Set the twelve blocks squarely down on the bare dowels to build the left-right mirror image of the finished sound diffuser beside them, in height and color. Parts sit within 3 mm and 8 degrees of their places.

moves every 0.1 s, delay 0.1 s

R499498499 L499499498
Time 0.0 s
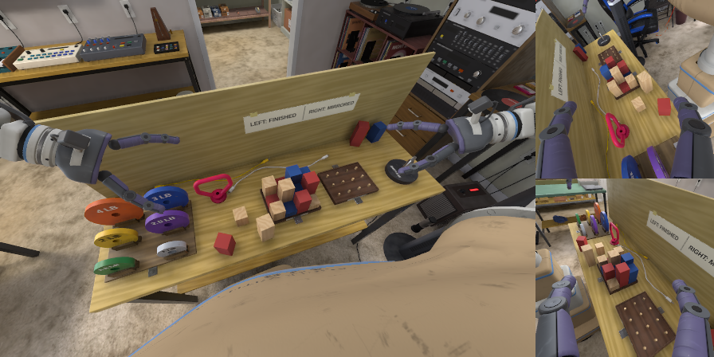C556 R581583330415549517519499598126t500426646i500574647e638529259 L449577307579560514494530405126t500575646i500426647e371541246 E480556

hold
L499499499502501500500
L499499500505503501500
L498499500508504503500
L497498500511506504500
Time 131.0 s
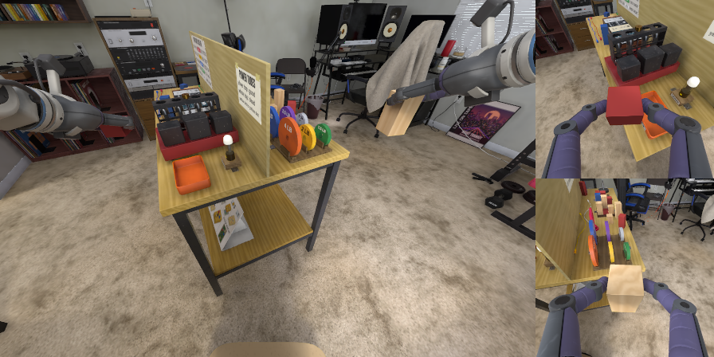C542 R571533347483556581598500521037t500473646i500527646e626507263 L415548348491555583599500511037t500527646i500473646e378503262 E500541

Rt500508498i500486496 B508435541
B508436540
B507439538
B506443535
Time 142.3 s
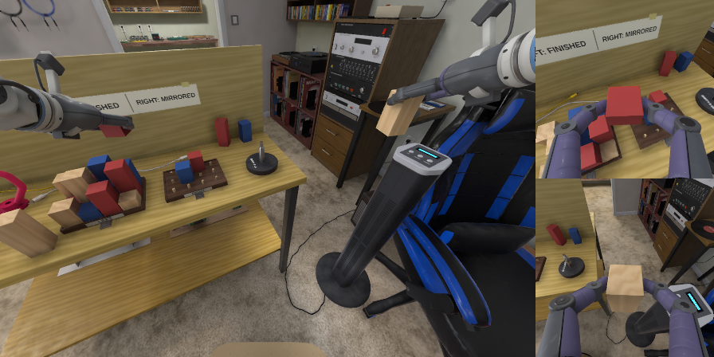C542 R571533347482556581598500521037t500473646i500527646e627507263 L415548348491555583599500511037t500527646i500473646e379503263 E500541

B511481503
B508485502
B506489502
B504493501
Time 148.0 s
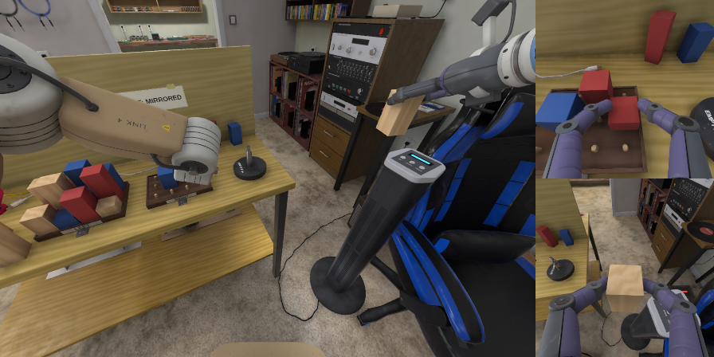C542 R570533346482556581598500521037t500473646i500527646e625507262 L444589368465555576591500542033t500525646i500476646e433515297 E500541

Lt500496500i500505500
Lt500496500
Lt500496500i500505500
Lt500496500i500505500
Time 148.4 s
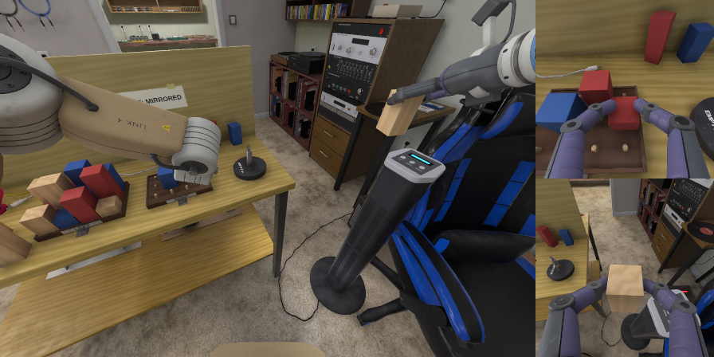C542 R570533346482556581598500521037t500473646i500527646e625507262 L444589368465555576591500541023t500520646i500481646e433515297 E500541

Lt500496500
Lt500496500i500505500
Lt500496500i500505500
Lt500496500i500505500
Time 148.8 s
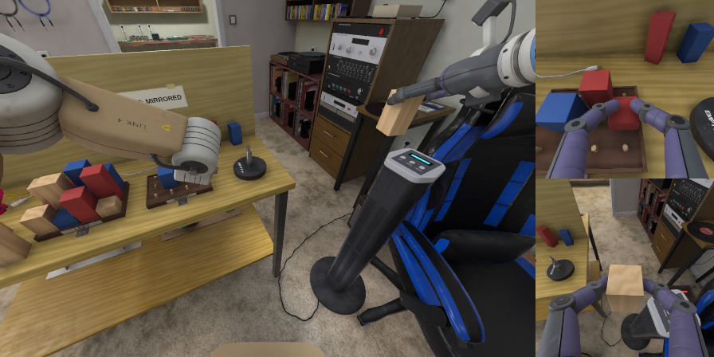C542 R570533347482556581598500521037t500473646i500527646e625507262 L444589368465555576591500541011t500515646i500487647e433515297 E500541

Lt500496500i500505500
Lt500496500i500505500
Lt500496500i500505500
Lt500496500i500504500
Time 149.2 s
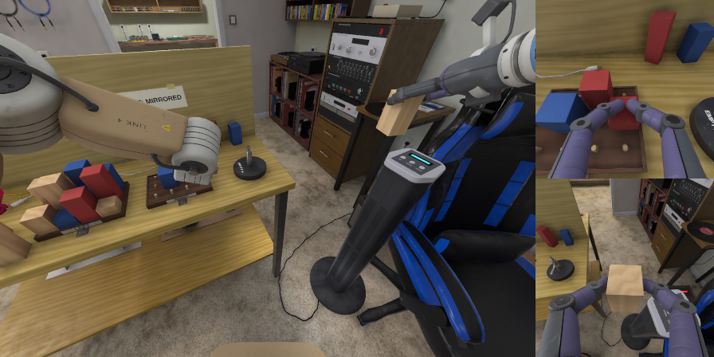C542 R570533346482556581598500521037t500473646i500527646e625507262 L444589368465555576591500542002t500511646i500492647e433515297 E500541

Lt500496500
Lt500497499i500505498
L499503498t500495498i500509496
L499507498t500497498i500507497
L499511498t500493497i500512495
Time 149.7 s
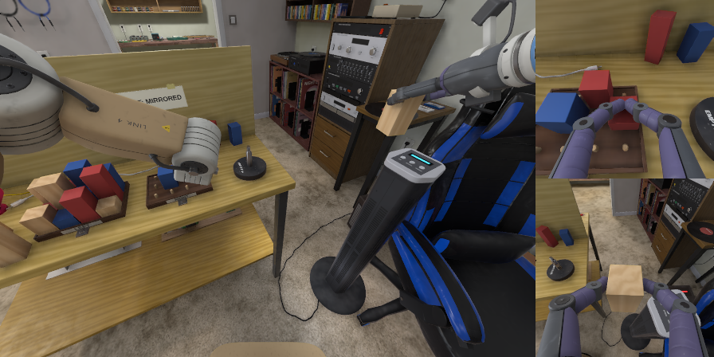C542 R570533347482556581598500521037t500473646i500527646e625507262 L444590368465554576591500541000t500507646i500494647e433516297 E500541

L498515498t500483491i500525485
L499518497t500475485i500536475
L500519496498500499500t500475485i500536474
hold
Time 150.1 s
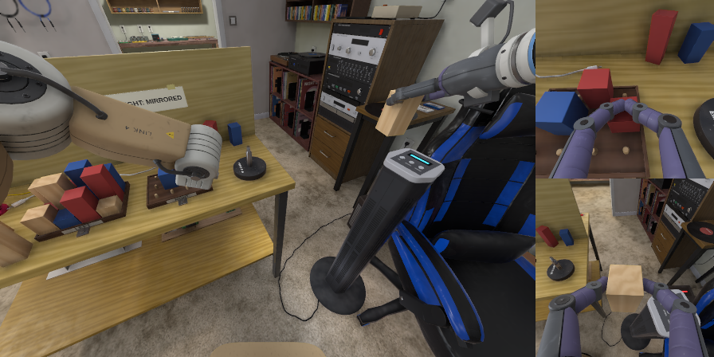C541 R570533347482556581598501521037t500473646i500527646e625507263 L443592369465552577591500542000t500506645i500496646e434518299 E500541

Lt500477486
hold
hold
L500514495
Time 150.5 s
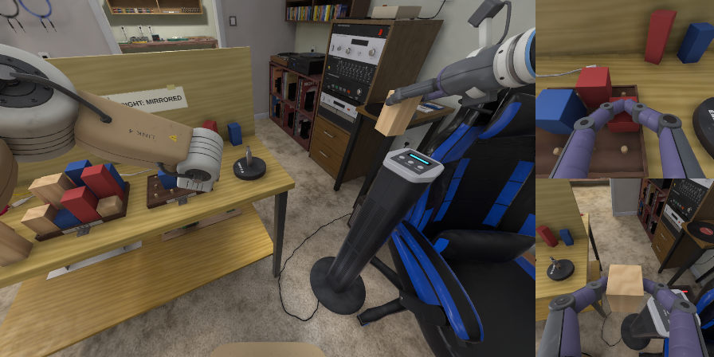C541 R570533347482556581598500521037t500473646i500527646e624507264 L444592370465551578591499542000t500506645i500496646e434519299 E500541

L500514494
L500513494
L500513495
hold
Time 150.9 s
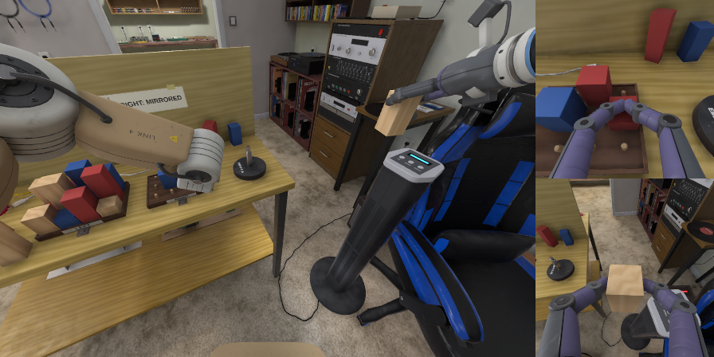C541 R570533347482556581598500521037t500473646i500527646e624507264 L444592369465552578591499542000t500506645i500496646e434519299 E500541

hold
L499507497t500481489i500530479
L499502497t500501498i500507494
L499499498t500519502i500477501
L500497499t500532501i500469501
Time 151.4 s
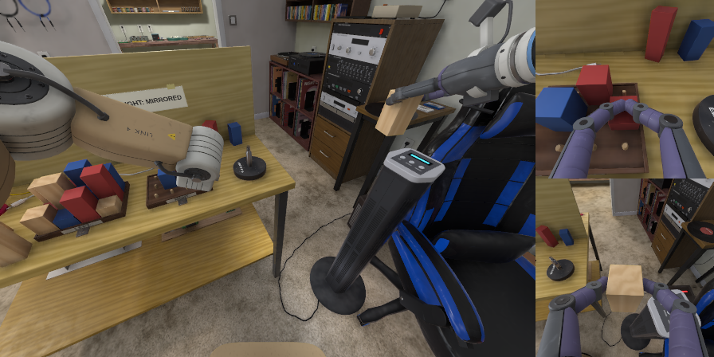C542 R570533347482556581598500521037t500473646i500527646e625507263 L444592368465553577591500542000t500507644i500496645e434518298 E500541

L501495499t500532502i500468502
L499494498t500522500
L497489497t500506500
L494483495500501500500
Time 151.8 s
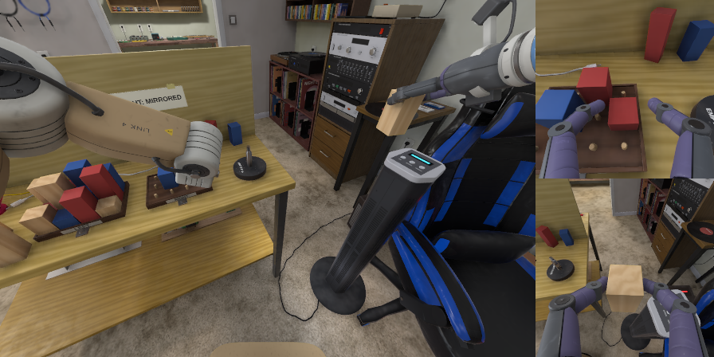C542 R570533347482556581598501521037t500473646i500527646e625507262 L445591368465554576591500542057t500539646i500465647e434517298 E500541

L486477490500503500500t500498500e480478491
L476473484499505499500t500498500
L469474480499506499500
L464476477499508500500
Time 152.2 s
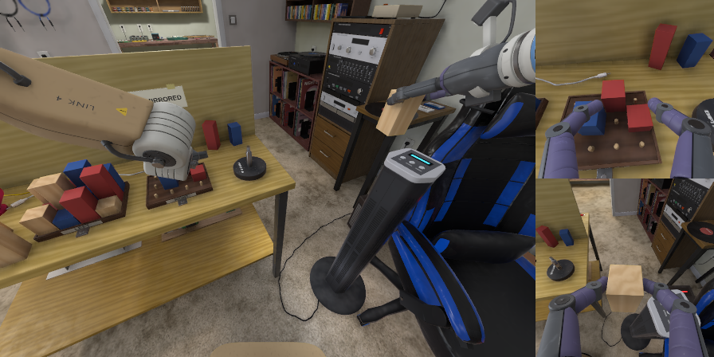C542 R570533346482556581598501521037t500473646i500527646e625507262 L437580363470555578593499536060t500539646i500462647e424508294 E500541

L461478475498508500500
L462479474498508500500
L465481476499508500500e436507464
L469483479499507499500
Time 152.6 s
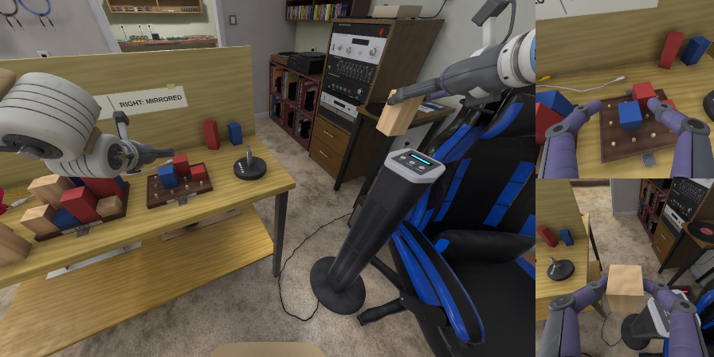C542 R571533347482556581598501521037t500473646i500527646e626507262 L423572354479556580597500526060t500539646i500462647e399500281 E500541

L476487485499505499500
L485491489499503500500
L493495494
L498498498500500500500
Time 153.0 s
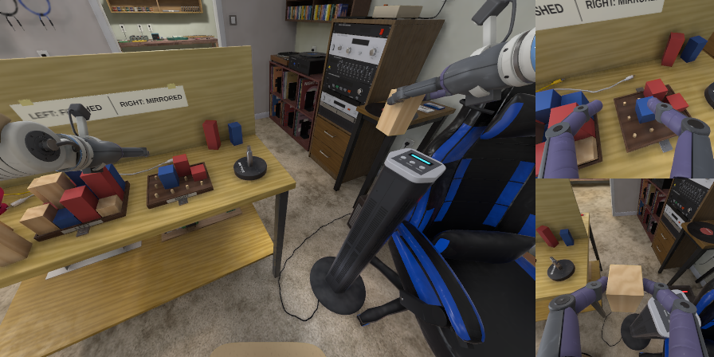C542 R571532347482556581598500521037t500473646i500527646e626507262 L413567347486557581598499517060t500539646i500462647e380505267 E500541

hold
hold
B500501501
B502506508
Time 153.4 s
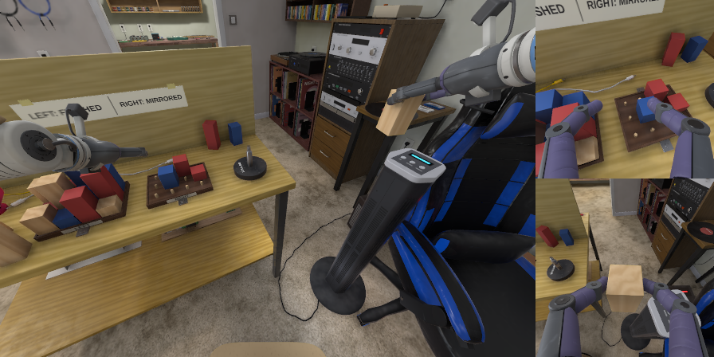C542 R571533347482556581598500521037t500473646i500527646e626507262 L413566347486557581598500517060t500539646i500462647e379505266 E500541

B506517522
B510530537
B512541551
B514549561
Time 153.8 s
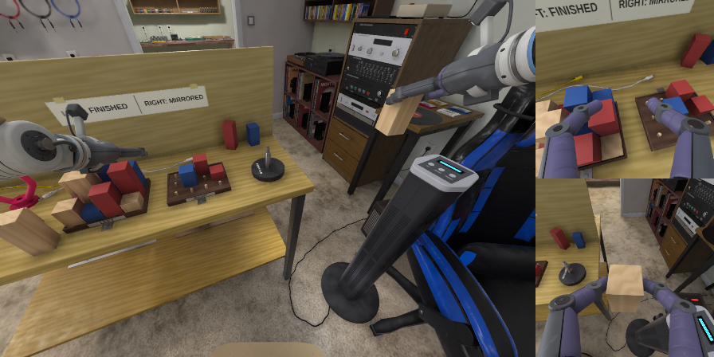C542 R570533347482556581598501521037t500473646i500527646e627507260 L412566347486557581598500518060t500539646i500462647e380506268 E500541

B515554567
B515556569
B515554567
B514552564
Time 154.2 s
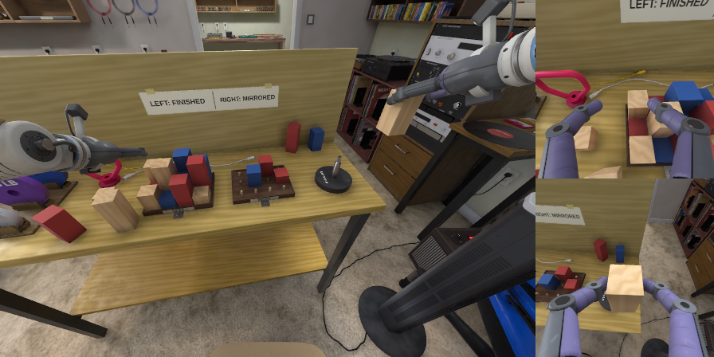C542 R571533346483556581598500521037t500473646i500527646e630507258 L413566347486557581598499517060t500539646i500462647e383506268 E500541

B512544555
B510533542
B507520526
B503509511
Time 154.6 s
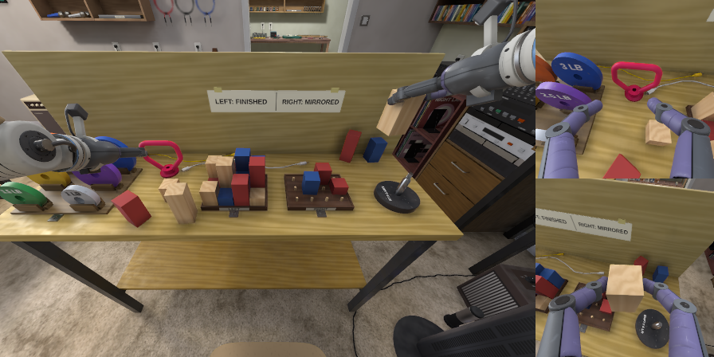C542 R571532346483556581598500521037t500473646i500527646e627507262 L413567347487558581599499517060t500539646i500462647e381505266 E500541

hold
hold
hold
L498500499500500500500
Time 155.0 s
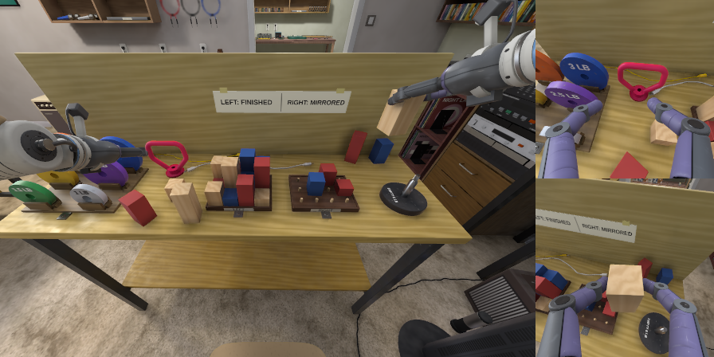C542 R571533347482556581598501521037t500473646i500527646e625507262 L413566347486557581599500517060t500539646i500462647e379505267 E500541

hold
hold
hold
R497505505500501500500
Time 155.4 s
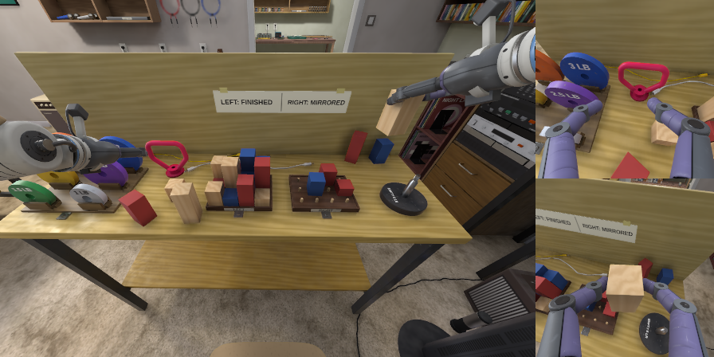C542 R571533347482556581598500521037t500473646i500527646e626507262 L413566347486557581599500517060t500539646i500462647e379505266 E500541

R494513512500503500500
R490523519500505500500
R486532523501507500500
R483539522501508500500
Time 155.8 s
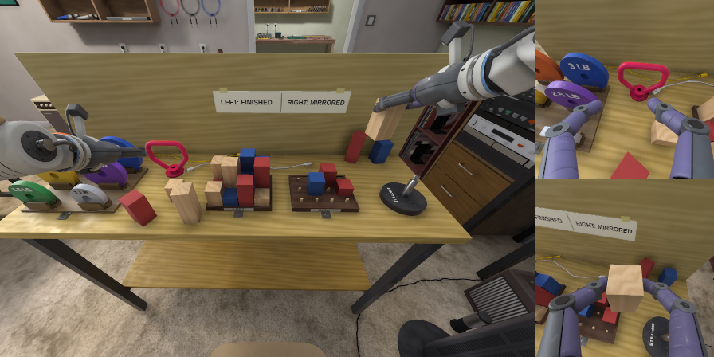C542 R567541354487556582599500515037t500473646i500527646e622507268 L413566347486557581599500517060t500539646i500462647e379505266 E500541

R482542519501509500500
R483543512501509500500
R484540504501508500500
R489532499500506500500e478507519
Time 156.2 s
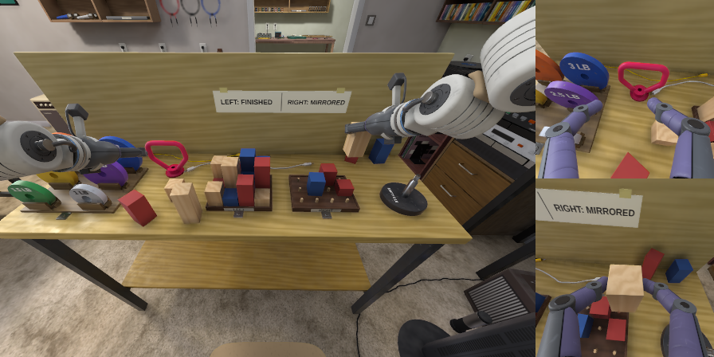C542 R560559361498556583600500503037t500473646i500527646e612511281 L413566347486557581599500517060t500539646i500462647e379505266 E500541

R495522498500503500500e487505511
R498510498
R500502498
hold
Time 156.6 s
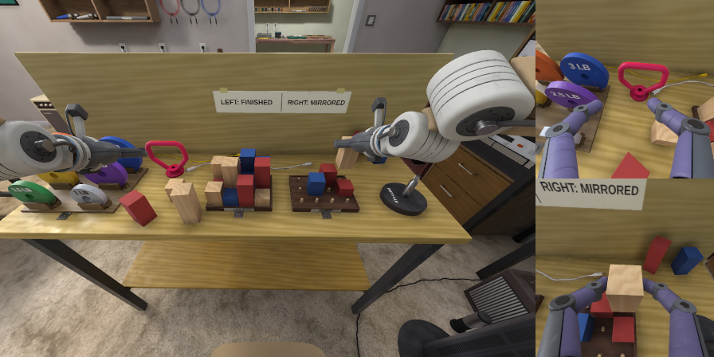C542 R558568361501556583600500498037t500473646i500527646e606513286 L413566347486557581599500517060t500539646i500462647e379505266 E500541

hold
R501504499t500511497i500483495
R501510500t500520493i500471489
R501515500t500526490i500462483
R501519500t500527489i500462482
